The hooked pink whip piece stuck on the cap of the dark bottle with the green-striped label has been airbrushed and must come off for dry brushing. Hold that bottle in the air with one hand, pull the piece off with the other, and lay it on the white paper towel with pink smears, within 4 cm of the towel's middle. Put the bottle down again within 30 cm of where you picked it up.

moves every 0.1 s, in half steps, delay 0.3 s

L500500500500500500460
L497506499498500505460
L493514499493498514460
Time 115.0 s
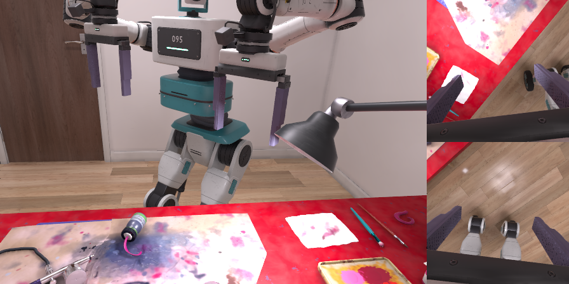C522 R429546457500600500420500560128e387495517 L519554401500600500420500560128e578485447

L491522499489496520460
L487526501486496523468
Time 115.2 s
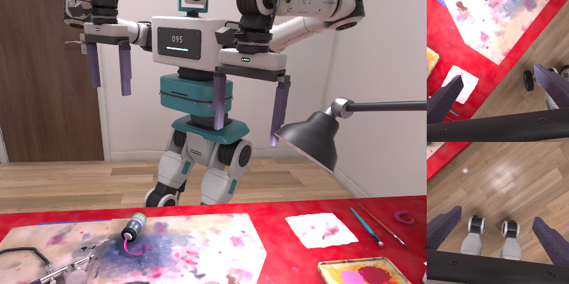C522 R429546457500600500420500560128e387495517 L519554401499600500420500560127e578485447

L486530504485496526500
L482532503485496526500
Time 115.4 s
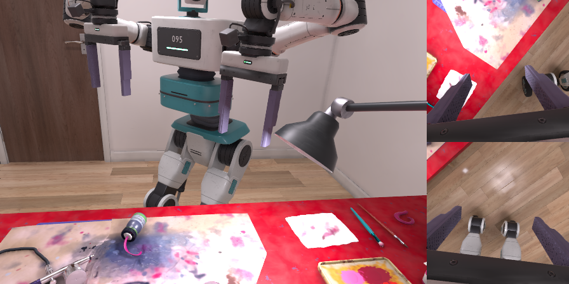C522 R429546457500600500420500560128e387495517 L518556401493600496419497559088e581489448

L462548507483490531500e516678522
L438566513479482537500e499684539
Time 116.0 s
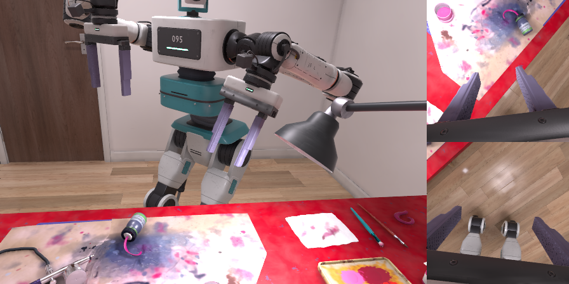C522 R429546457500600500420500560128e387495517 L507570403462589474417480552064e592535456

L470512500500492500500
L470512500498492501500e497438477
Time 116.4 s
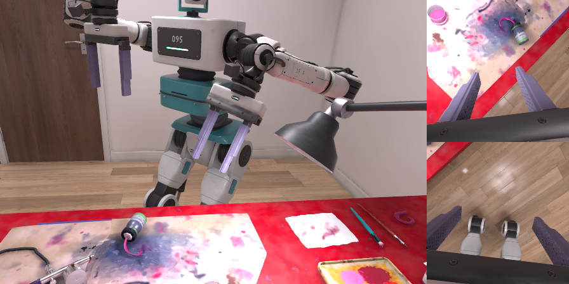C522 R429546457500600500420500560128e387495517 L499574403462588470414479546064e591535455

L457516492502488495500e435582460
L447518492504488490500
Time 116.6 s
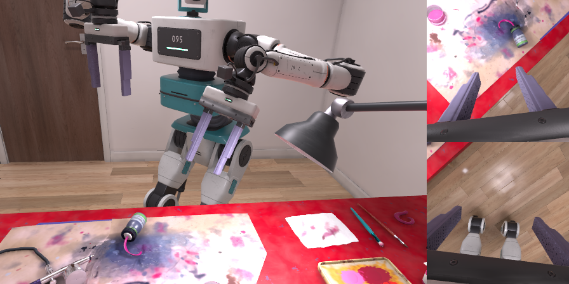C522 R429546457500600500420500560128e387495517 L496575403464587468412479543064e590528452

L443518494503486488500
L434522489505484485500
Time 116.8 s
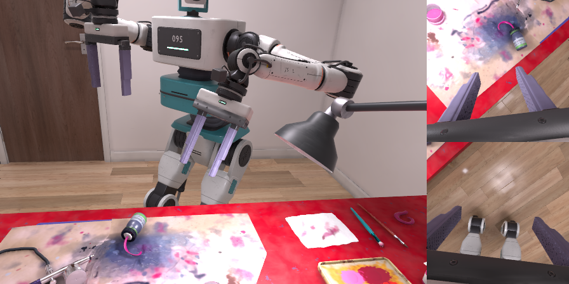C522 R429546458500600500420500560128e387495517 L492577402465588466410480539064e587530450

L418532481507480480500e355538451
L409538476503480477500e350522459
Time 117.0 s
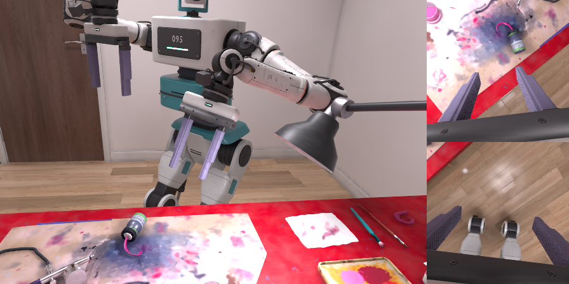C522 R429546457500600500420500560128e387495517 L486579401471590467408483535064e577541444

L415538473501486482500
L438538476500492489500
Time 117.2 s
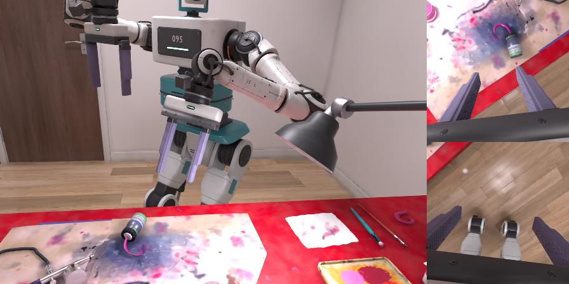C522 R429546458500600500420500560128e387495517 L478582400479592467405488528064e564548439

L466532482500496496500
L485522489
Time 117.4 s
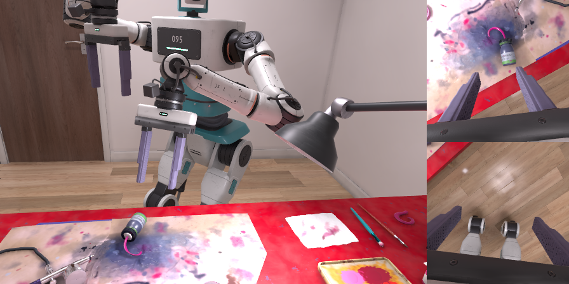C522 R429546457500600500420500560128e387495517 L468586397490594467402497521064e547550434

L496510495
hold
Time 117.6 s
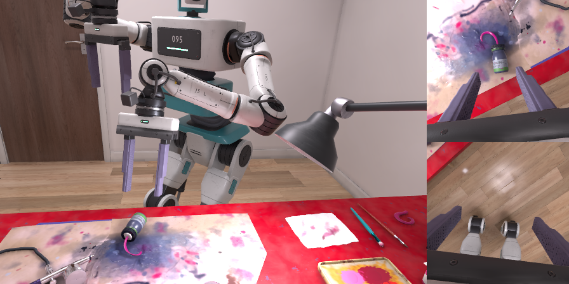C522 R429546457500600500420500560128e387495517 L462590394495594467402500518064e536551433

hold
L500514496498500501500
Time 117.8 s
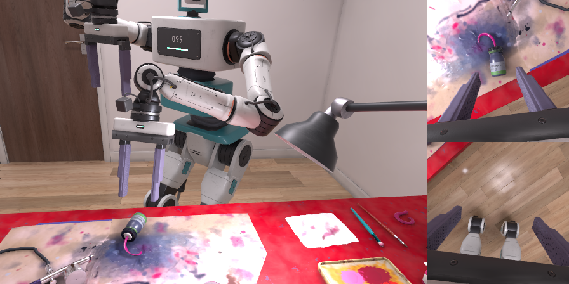C522 R429546457500600500420500560128e387495517 L461592394495594468402500518064e534552433

L499530492
L499546487
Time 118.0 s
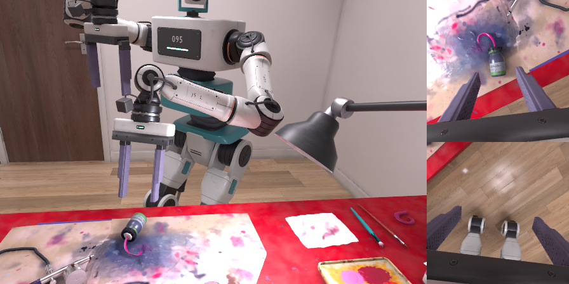C522 R429546457500600500420500560128e387495517 L461592393494594467402500518064e534552433

L497552484498500501500
L497548484
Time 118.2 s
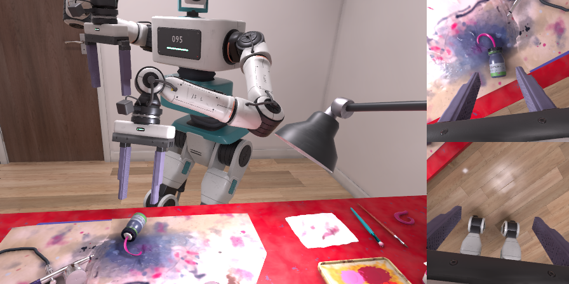C522 R429546458500600500420500560128e387495517 L461594393494594467402500518064e534552434

L497540488
L498526490
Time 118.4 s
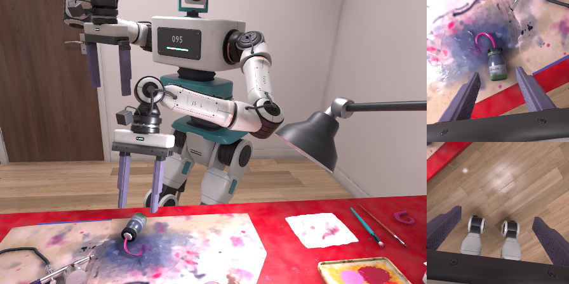C522 R429546457500600500420500560128e387495517 L461600391494594467402500518064e535554434

L499516494
hold
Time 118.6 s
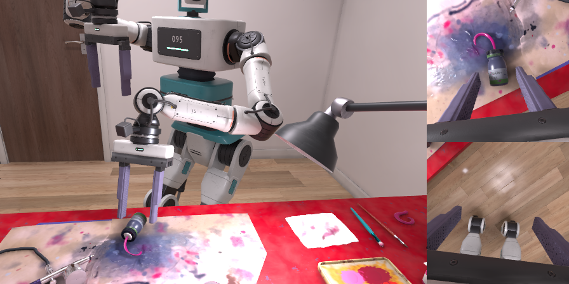C522 R429546457500600500420500560128e387495517 L461605389494594466402500518064e535556435

hold
hold
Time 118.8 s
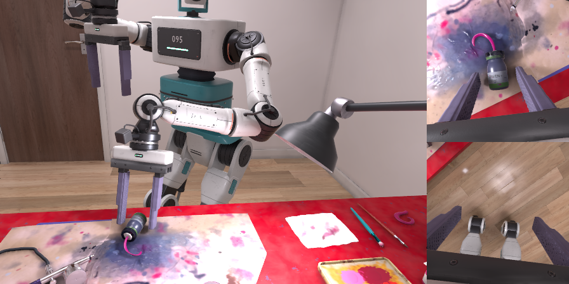C522 R429546457500600500420500560128e387495517 L461607388494594466402500518064e534556436

hold
hold
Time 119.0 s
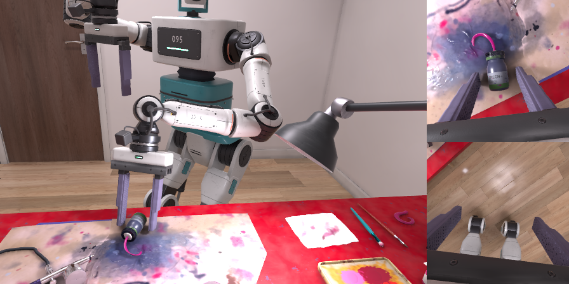C522 R429546457500600500420500560128e387495517 L461608388494594466402500518064e534557436

R500500500500500500460 L500500500500500500460
R500500500500500500460 L500500500500500500460
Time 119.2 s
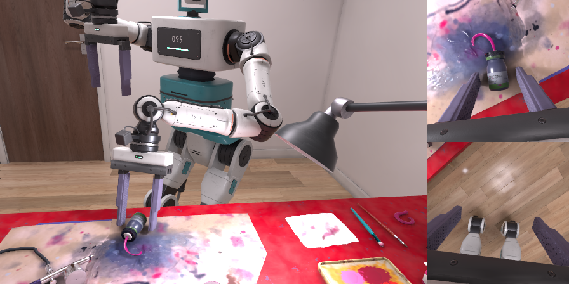C522 R429546457500600500420500560128e387495517 L460608388494594466402500518064e535557436

R500500500500500500460 L500500500500500500460
R500500500500500500460
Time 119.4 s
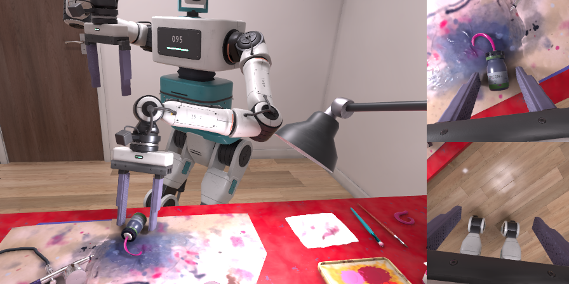C522 R429546457500600500420500560128e387495517 L461608388494594466402500518064e535557436

R500500500500500500460
L500500500500500500460
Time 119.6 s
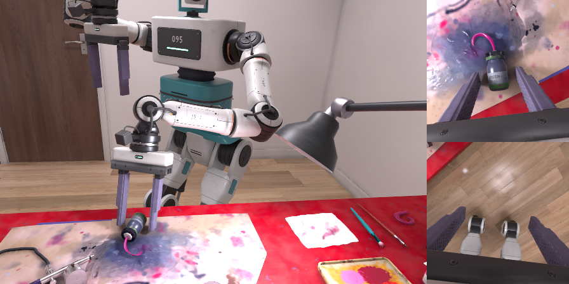C522 R429546457500600500420500560103e387495517 L461608388494594466402500518064e535557436

L500500500500500500490
L500500500500500500490
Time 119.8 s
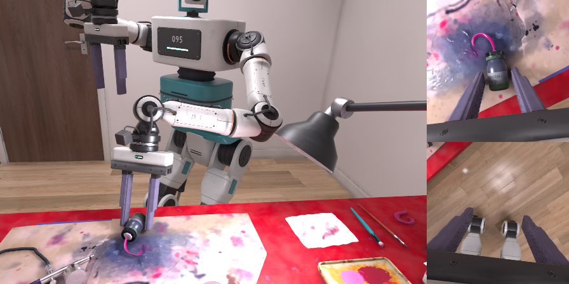C522 R429546457500600500420500560088e387495517 L461608388494594466402500518037e535557436

L500500500500500500490
hold
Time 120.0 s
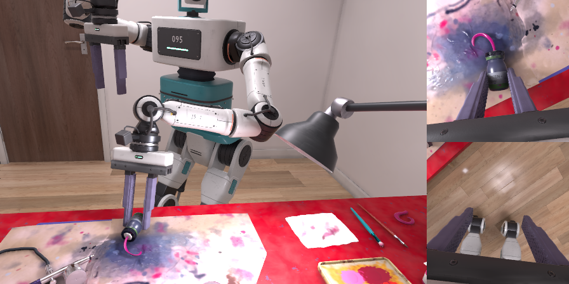C522 R429546457500600500420500560088e387495517 L461608388494594466402500518033e535557436

R505504496499500498500 L500494500
R516512487495500498500 L500482500
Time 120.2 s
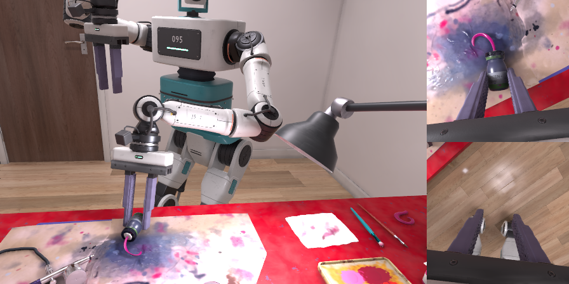C522 R429546457500600500420500560052e387495517 L461608388494594466402500518033e535557436

R532524469488500492500 L501466502502494506500
R554538449479498485500 L502446506511482515500
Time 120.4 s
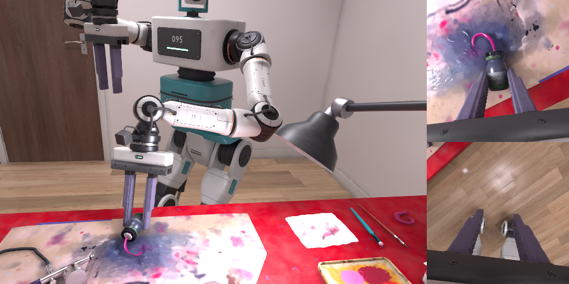C522 R429546457500600500420500560052e387495517 L461608388494594466402500518033e535557436

R570548434467498479500 L505436511519470524500e518484492
R575552427459498474500 L507438517525462533500
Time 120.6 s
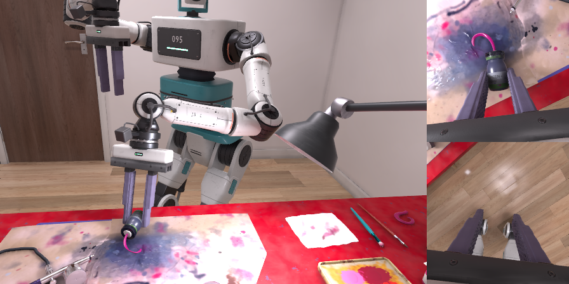C522 R431548455502600497420503560052e387496517 L460605389493594466401499517033e534556436

R576554424453496472500 L514448522531456537500
R577554421451496471500 L519460529536454535500
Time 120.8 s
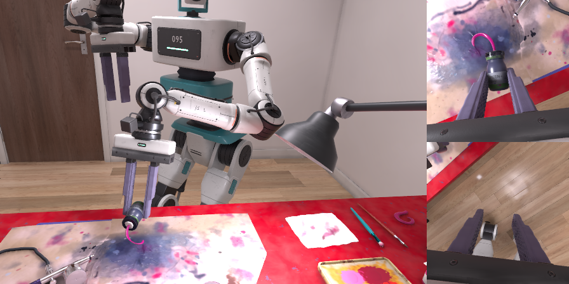C522 R438552449508599488420514558052e387499515 L461598389489595470401491508033e535555435

R577552420451498471500 L526470535539454531500
R571552422453498472500 L532484541540454528500
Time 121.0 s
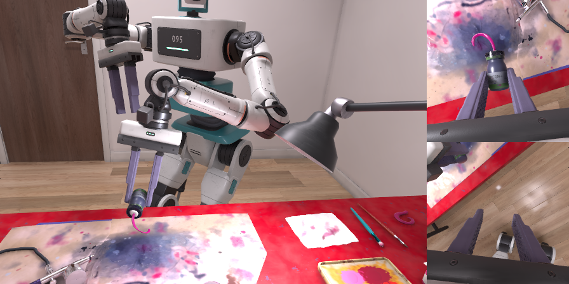C522 R447558441518594472422531554052e386505515 L462592391480595477403478491033e539554435

R566552431462498477500 L537496541541456524500
R557550439476498484500 L536506539539462520500
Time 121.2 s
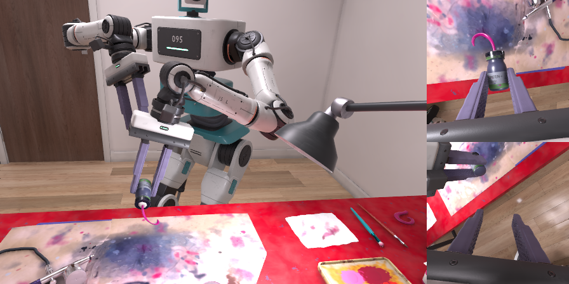C522 R453563434526588460424544548052e385514515 L464588394473595484408470475033e543555436

R541542452486500493500 L532512534532472515500
R523530466 L524512527522482510500
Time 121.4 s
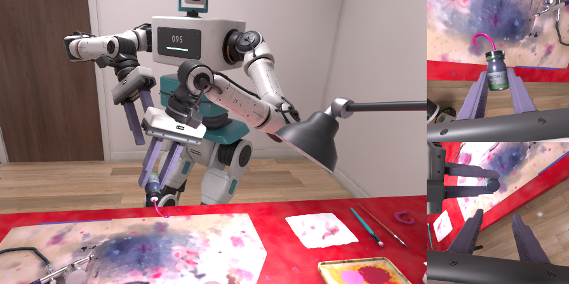C522 R463570424537574444430562536052e385523515 L468586400462592495421465449033e548557439

R511518480497500499500 L515508515513490505500
L507504506504496500500
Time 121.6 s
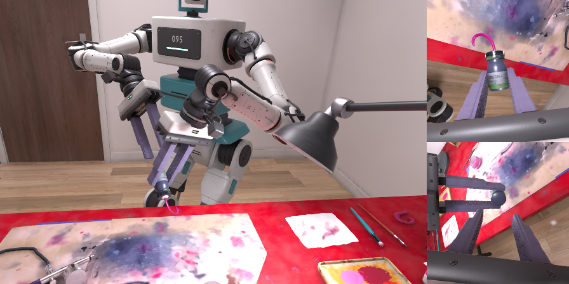C522 R469576417541568439433568531052e389530514 L472587404455589502432468435033e554560442

hold
hold
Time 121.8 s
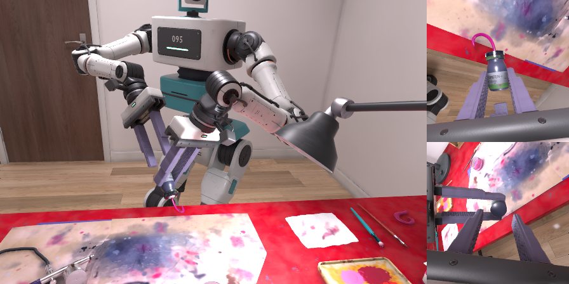C522 R471578414541567438434568530052e392533512 L475588406452588506437470429033e558562445

R500500500
L500500500
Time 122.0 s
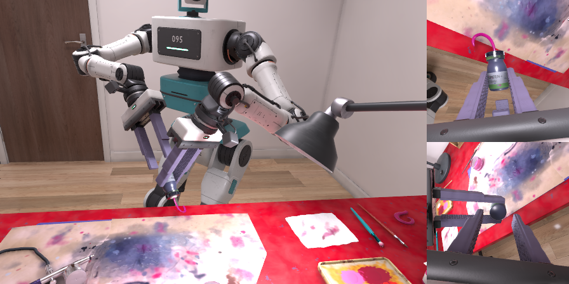C522 R471579414541567438434569530052e393534512 L475588407452588507437471427033e559563446

hold
hold
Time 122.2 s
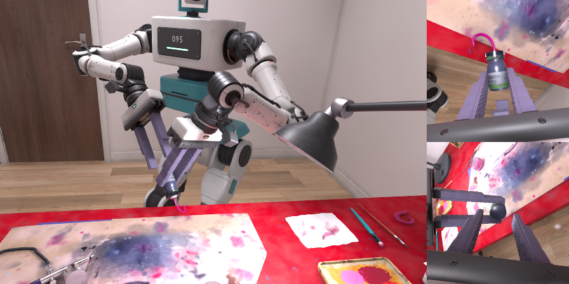C522 R471579414541566438434569530052e393534512 L475588407452588506437471428033e559562446

hold
hold
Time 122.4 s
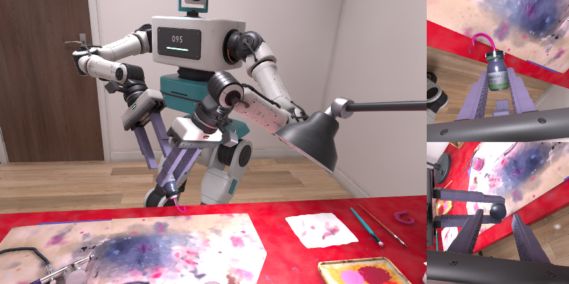C522 R471579414541566438434569530052e393534512 L475588407452588506437471428033e559562446

hold
hold
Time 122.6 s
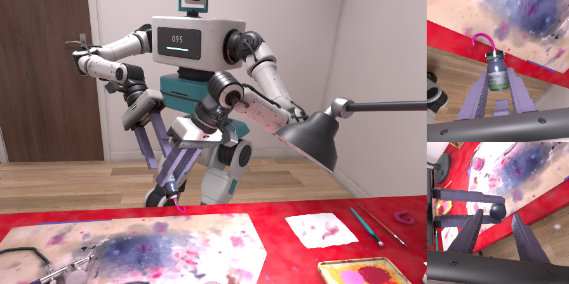C522 R471579414541566438434569530052e393534512 L475588407452588506437471428033e559562446

hold
hold
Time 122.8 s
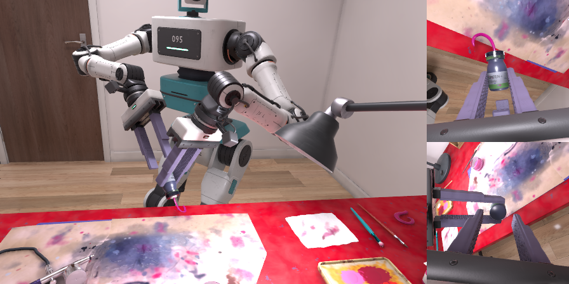C522 R471579414541566438434569530052e393534512 L475588407452588506437471428033e559562446

hold
hold
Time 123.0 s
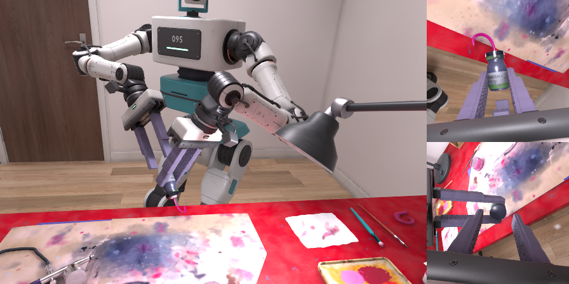C522 R471579414541566438434569530052e393534512 L475588407452588506437471428033e559562446

hold
hold
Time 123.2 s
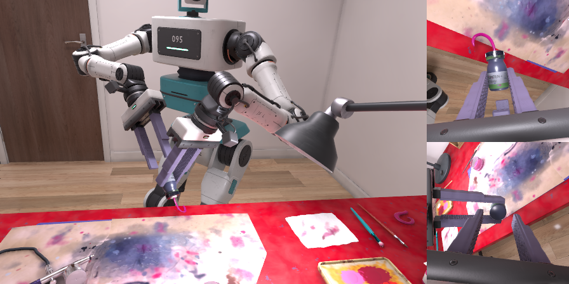C522 R471579414541566438434569530052e393534512 L475588407452588506437471428033e559562446

hold
hold
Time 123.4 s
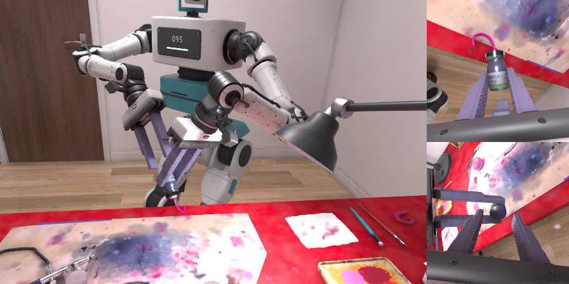C522 R471579414541566438434569530052e393534512 L475588407452588506437471428033e559562446

hold
hold
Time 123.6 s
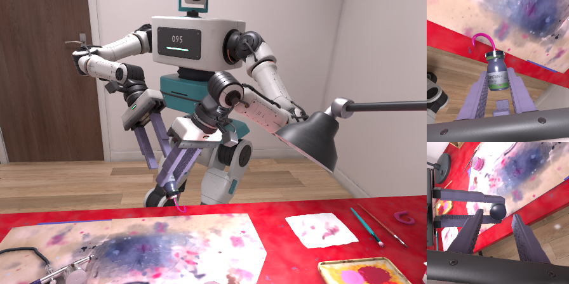C522 R471579414541566438434569530052e393534512 L475588407452588506437471428033e559562446

hold
hold
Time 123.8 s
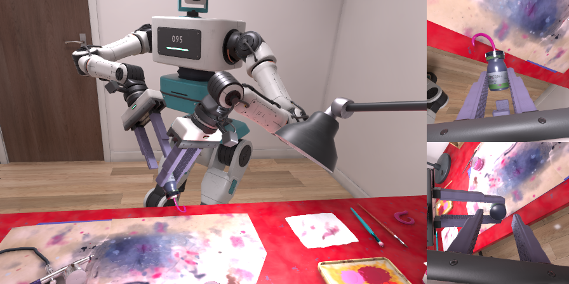C522 R471579414541566438434569530052e393534512 L475588407452588506437471428033e559562446

hold
hold
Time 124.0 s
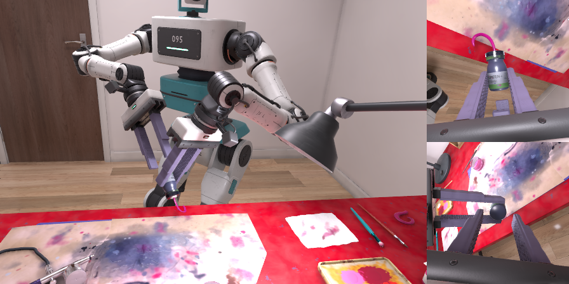C522 R471579414541566438434569530052e393534512 L475588407452588506437471428033e559562446

hold
hold
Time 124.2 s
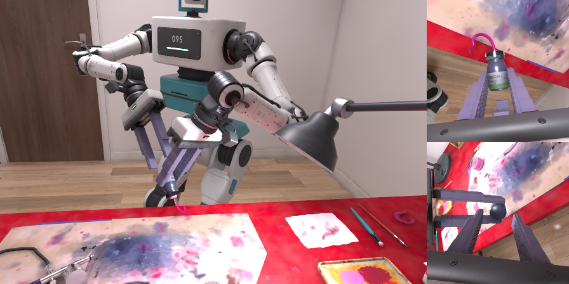C522 R471579414541566438434569530052e393534512 L475588407452588506437471428033e559562446

hold
hold
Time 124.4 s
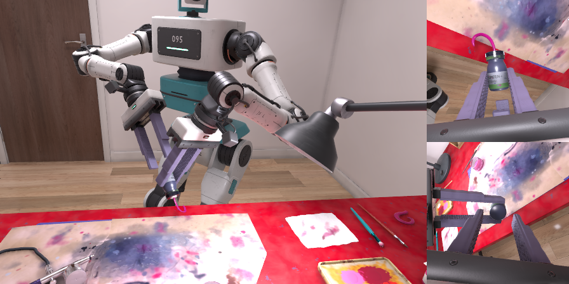C522 R471579414541566438434569530052e393534512 L475588407452588506437471428033e559562446

hold
hold
